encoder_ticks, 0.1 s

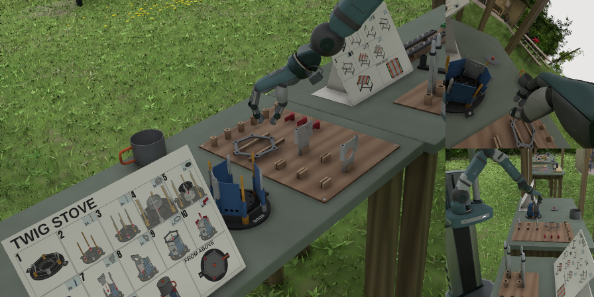R joints -80 31 108 -5 4, 146 604 169, -2 15 -99, 22 96 15, 14, tips 15 32 125, 21 61 125, 4 61 125. Torso joints 655. Base. Camera -1002 621 737, 87 7 -49, 3 -99 -10
1135,2402,3282,1991,2095,14,15,32,125,21,61,125,4,61,125,655,0,0,2048

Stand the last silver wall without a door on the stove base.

1177,2376,3339,1957,2162,14,15,32,125,21,61,125,4,61,125,655,0,0,2048
